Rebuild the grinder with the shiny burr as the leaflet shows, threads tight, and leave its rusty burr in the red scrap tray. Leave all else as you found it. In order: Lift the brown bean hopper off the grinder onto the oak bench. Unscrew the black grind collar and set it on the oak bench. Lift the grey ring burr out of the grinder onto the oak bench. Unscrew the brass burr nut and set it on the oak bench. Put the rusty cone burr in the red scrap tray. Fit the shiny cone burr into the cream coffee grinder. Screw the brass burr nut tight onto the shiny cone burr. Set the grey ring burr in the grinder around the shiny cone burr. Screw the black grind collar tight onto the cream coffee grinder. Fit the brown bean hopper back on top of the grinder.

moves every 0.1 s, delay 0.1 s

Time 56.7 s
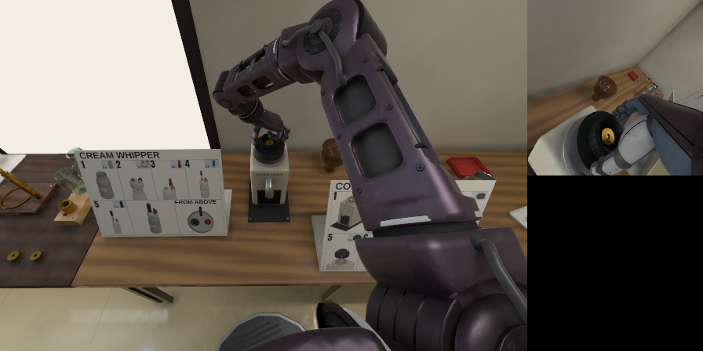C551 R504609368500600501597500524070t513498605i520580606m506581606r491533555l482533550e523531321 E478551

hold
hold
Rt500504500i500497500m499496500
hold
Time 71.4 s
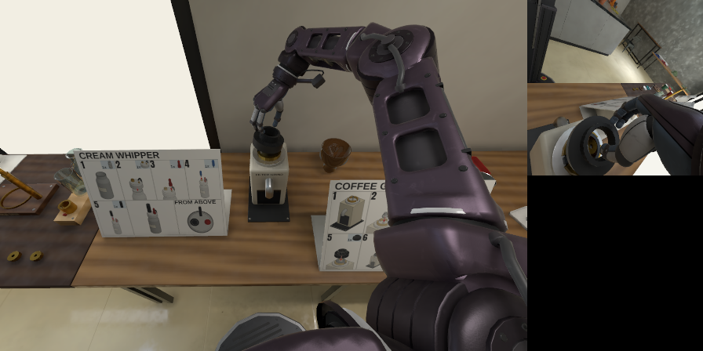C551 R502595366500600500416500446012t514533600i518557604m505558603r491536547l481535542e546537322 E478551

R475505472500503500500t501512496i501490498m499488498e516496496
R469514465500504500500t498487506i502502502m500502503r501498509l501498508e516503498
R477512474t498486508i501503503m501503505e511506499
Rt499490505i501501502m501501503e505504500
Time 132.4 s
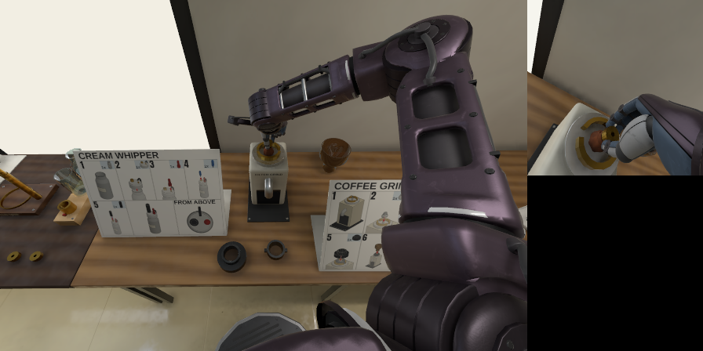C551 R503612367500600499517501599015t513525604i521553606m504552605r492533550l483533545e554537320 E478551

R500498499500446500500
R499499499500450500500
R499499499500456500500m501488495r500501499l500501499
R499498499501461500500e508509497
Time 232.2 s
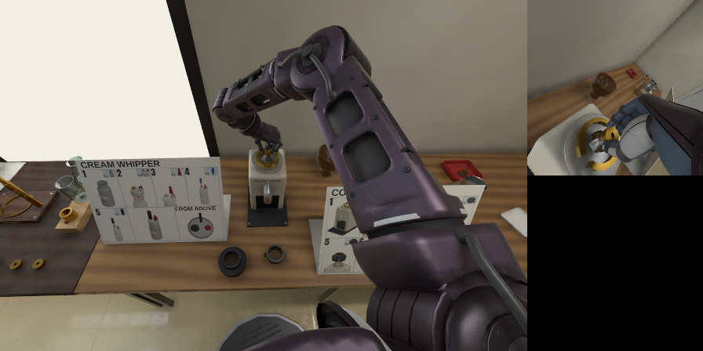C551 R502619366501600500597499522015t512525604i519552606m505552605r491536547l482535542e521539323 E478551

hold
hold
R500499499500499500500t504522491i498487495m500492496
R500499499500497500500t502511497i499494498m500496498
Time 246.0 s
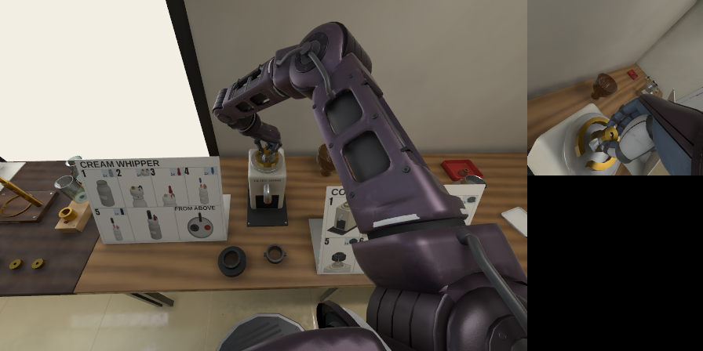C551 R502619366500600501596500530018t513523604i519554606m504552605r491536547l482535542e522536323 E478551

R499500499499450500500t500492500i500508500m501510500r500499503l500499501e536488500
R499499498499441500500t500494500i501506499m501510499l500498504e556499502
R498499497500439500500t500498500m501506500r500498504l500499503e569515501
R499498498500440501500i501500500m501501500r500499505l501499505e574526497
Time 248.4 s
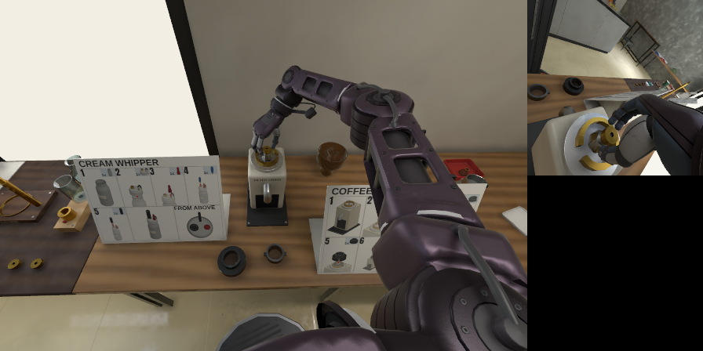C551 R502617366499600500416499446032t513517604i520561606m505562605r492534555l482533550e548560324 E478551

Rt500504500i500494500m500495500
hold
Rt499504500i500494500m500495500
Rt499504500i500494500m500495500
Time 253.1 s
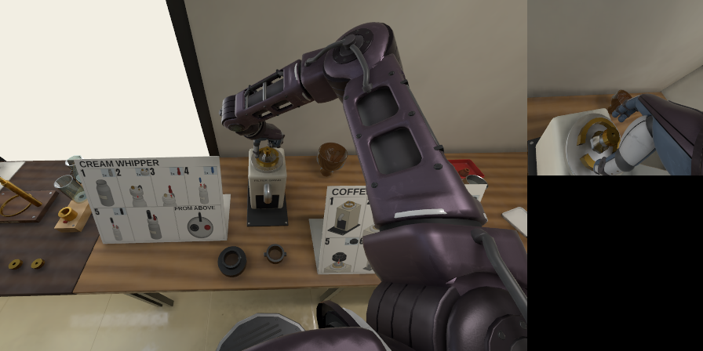C551 R502618366500600500579500561074t511497604i520582605m505585604r492534553l482533547e533538324 E478551

Rm500497501
hold
R499497499t501500500l500500501e497495499
R500494499
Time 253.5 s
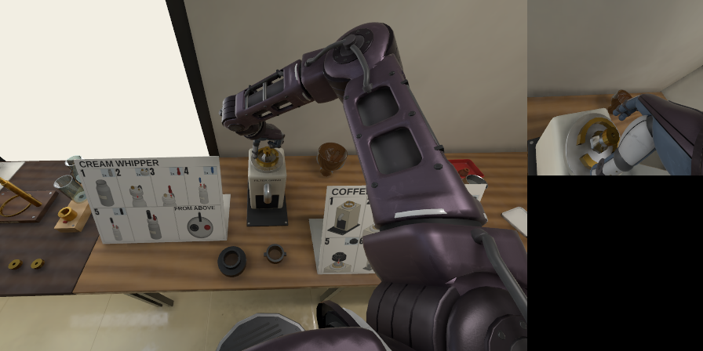C551 R502618366500600500579500561074t512496604i519583606m505583605r492533555l482533549e533538324 E478551

R499489498
R499484497
R499480495500498500500e501482495
R500481490500495500500e501477494
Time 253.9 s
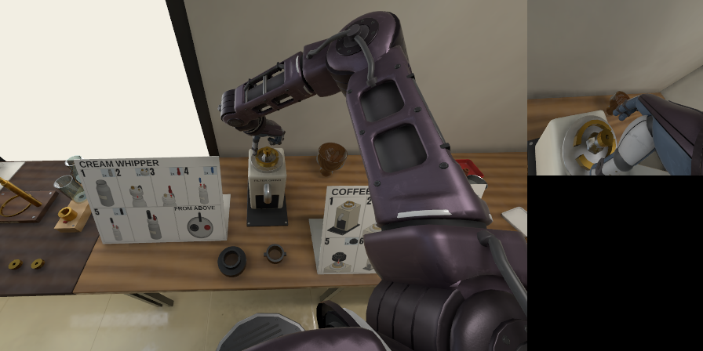C551 R502612366500600500579500562074t513496604i519583606m505583605r492533555l482533550e534533322 E478551

R500488482500492500500e506479494
R501497473500487500500
R501506466500484500500
R502510461500481500500
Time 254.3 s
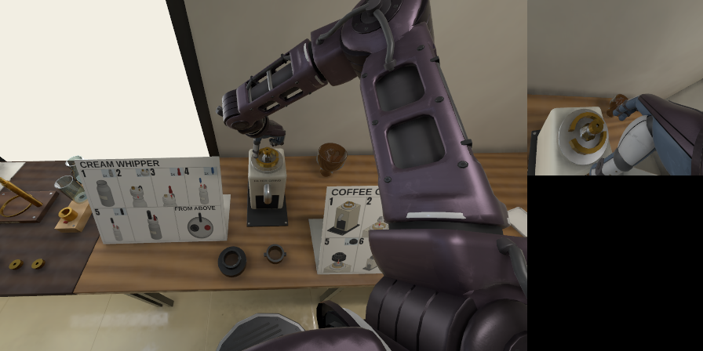C551 R502611357500600500567500574074t513496604i519583606m505583605r492533555l482533550e537527320 E478551

R501512460500481500500
R501513459500480500500
R501513460499481499500
R501512460499481499500
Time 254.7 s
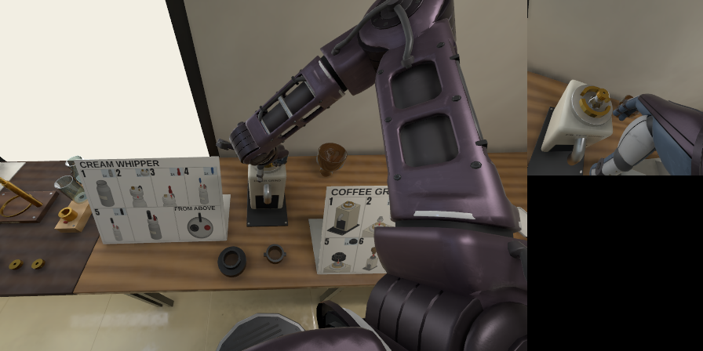C551 R503616341500600501545499589074t513496604i519583606m505583605r492533555l482533550e542527320 E478551

R501512461500480500500
R501513461500480500500
R502516463500481500500
R502521468499481500500e504523506
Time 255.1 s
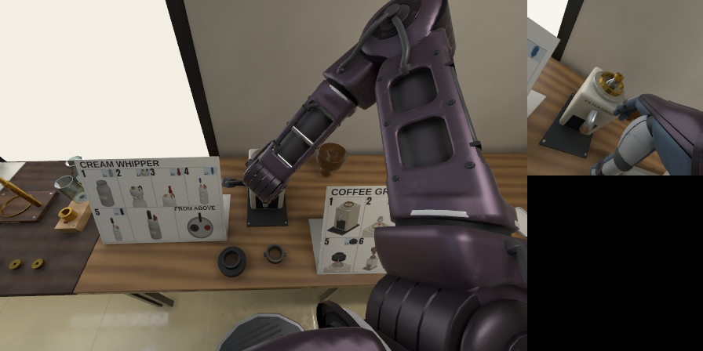C551 R503621328500600501523499597074t513496604i519583606m505583605r492533555l482533550e543529321 E478551

R502526474499480500500e511534507
R503532480500480500500e519544506
R504536483500480500500e523549503
R504538485500481500500e525548499
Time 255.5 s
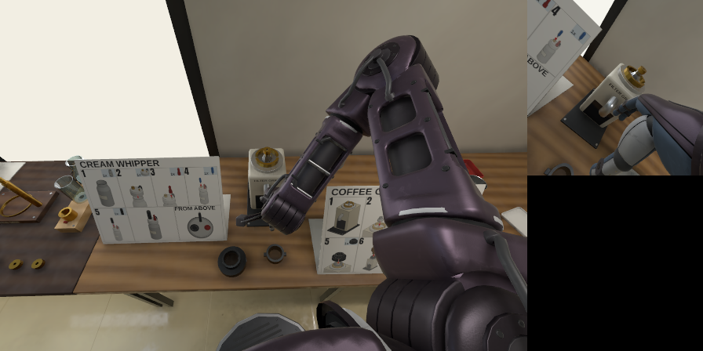C551 R505633317501600500492500600074t513496604i519583606m505583605r492533555l482533550e548546324 E478551

R504538486500481500500
R504538487500480501500
R503536487500480501500
R504538487500481500500e522535488
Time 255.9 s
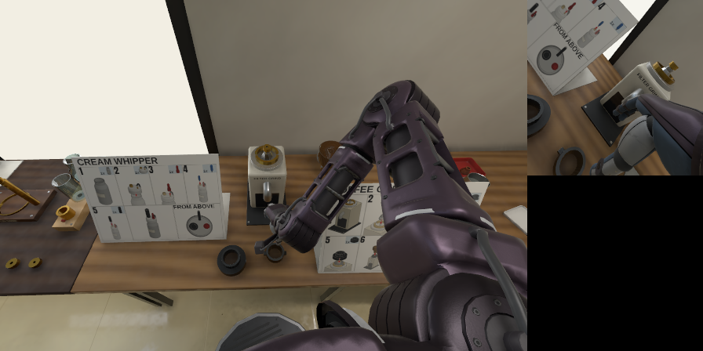C551 R506646312500600500465500594074t513496604i519583606m505583605r492533555l482533550e557560322 E478551

R503538488500483500500e520533486
R503535490500486500500e519531485
R502530492500490501500e516527486
R501521496500494501500e511519489
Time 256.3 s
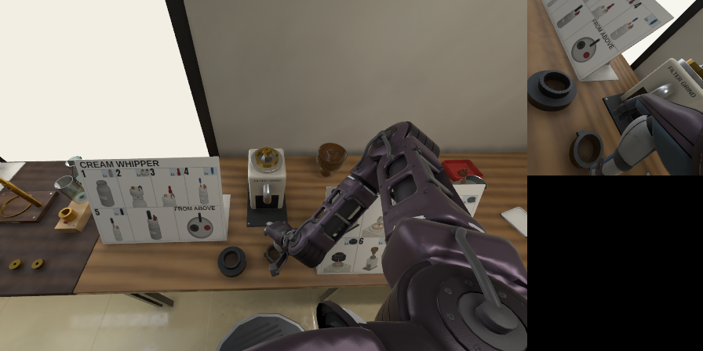C551 R508662309501600500449500586074t513496604i519583606m505583605r492533555l482533550e562573318 E478551

R500512499e506511493
Re503505497
R499501499500500500500
hold
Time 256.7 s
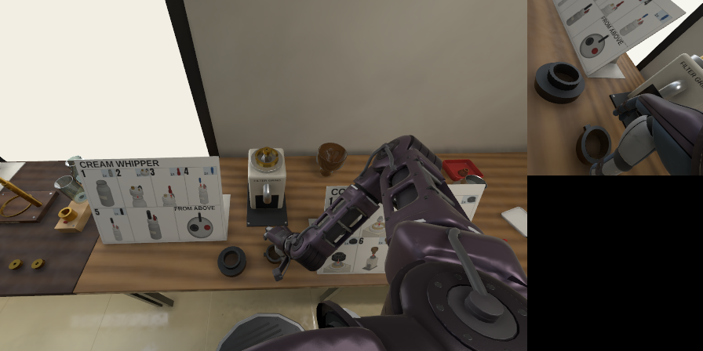C551 R508666308500600500445500584074t513496604i519583606m505583605r492533555l482533550e565578315 E478551

hold
R499503500
R500507500e503507496
R500515500e505514492
R501520500e506518489
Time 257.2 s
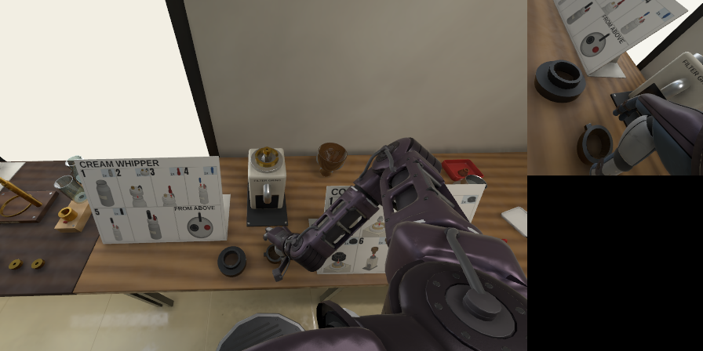C551 R508669308500600500445500584074t513496604i519583606m505583605r492533555l482533550e566581313 E478551

R501521500e505519488
R501519500e505517489
R500513500e505513491
R499506500e504508494
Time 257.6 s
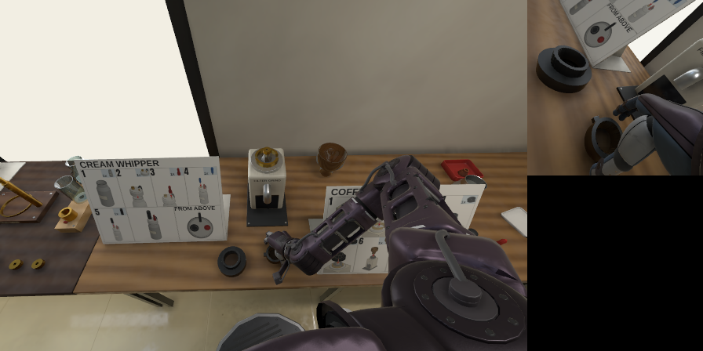C551 R508677308500600500445500584074t513496604i519583606m505583605r492533555l482533550e567588309 E478551

R499502500e503503496
hold
hold
hold
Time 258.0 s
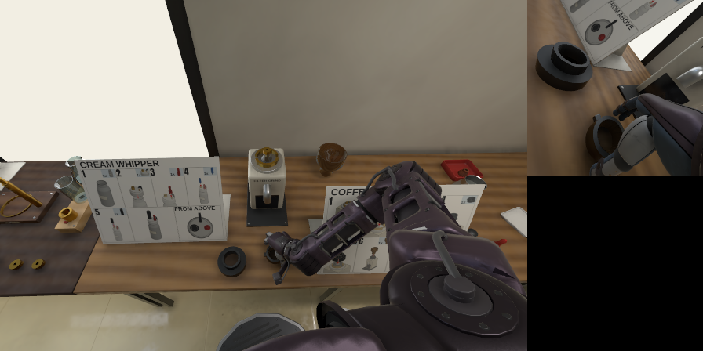C551 R508678309500600500445500584074t513496604i519583606m505583605r492533555l482533550e568589308 E478551

Rt500506500i500496500m500495500
hold
Rt500506500i501496500m500495500
Rt500506500i501496500m500495500
Rt500506500m500495500
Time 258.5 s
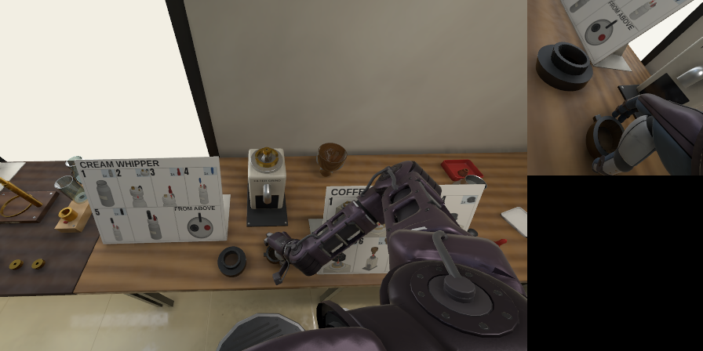C551 R508678308500600500445500584063t513502604i520578606m505577605r492533555l482533550e568589308 E478551

Rt500506500i500496500m500495500
Rt500501500i500496500m500495500
Rt500499500i500496500m500495500
Ri500496500m501500500
Rt500510500i499498500m500498500
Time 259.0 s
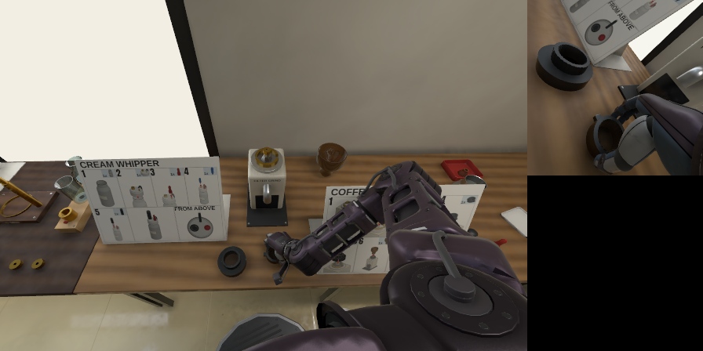C551 R508678309500600500445500584055t513505604i520572606m505571605r492533555l482533550e568589308 E478551

Rt501520499i499495500m500494499r500500498l500500498
Rt501527496i499492499m500489498l501500498
Rt501524496i499490499r500500497
R499496499t501524496i499488499m500487498l501500498
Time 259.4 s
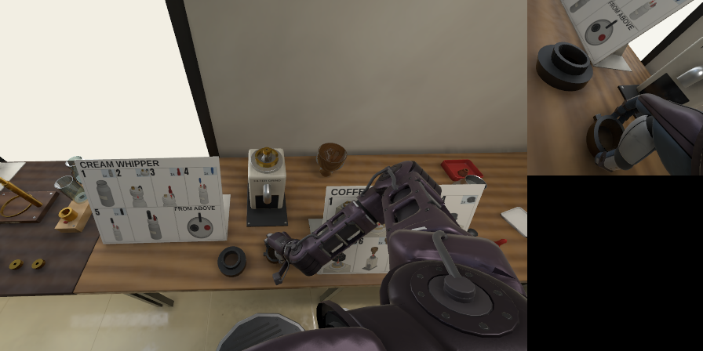C551 R508678308500600500445500584051t513509604i520573605m505572605r492533553l483533548e568589308 E478551

R499491499r500500498e507498497
R499482501r500500498l500500498e513494496
R500473503e515487499
R499460508r500500498l500500498e514477503
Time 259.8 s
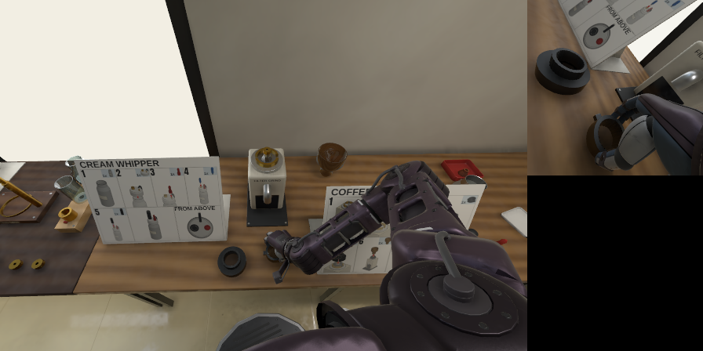C551 R508673309500600500445500584051t513509605i520573605m505572605r492533551l483533546e570588307 E478551

R498452513e514470505
R497447517r500500498l500501498e513465504
R496446518e514464502
R496443519e514463500
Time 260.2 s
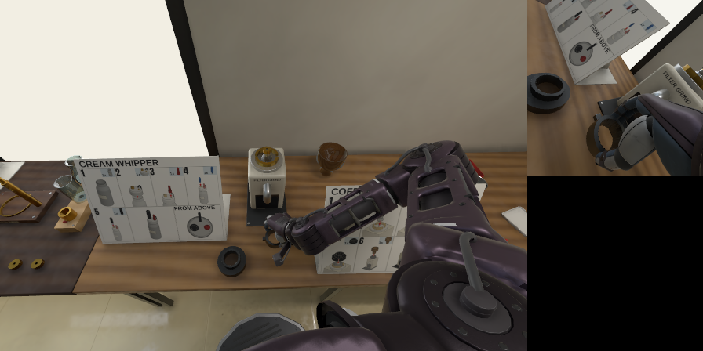C551 R508652315500600500446500584051t513509605i520573605m505572605r492533549l482533544e577573309 E478551

R497443519t502523496r499501499l500501499e513464499
R497443520e512467496
R496443520e511467495
R496443520e509468495
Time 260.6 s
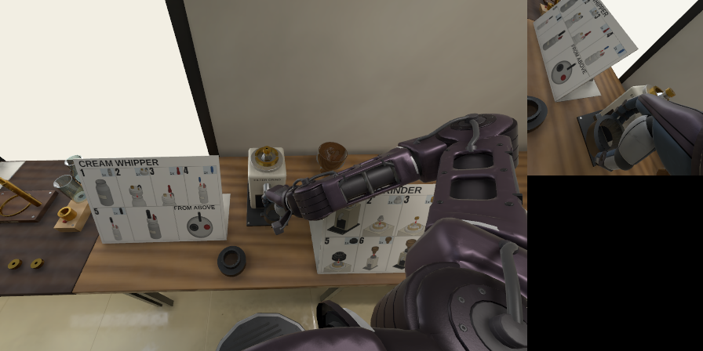C551 R507631322500600500445500584051t513509605i520573605m505572605r491534548l482534543e581562309 E478551

R496446520r500501499l500501500
R496452525
R495460532
R494475541
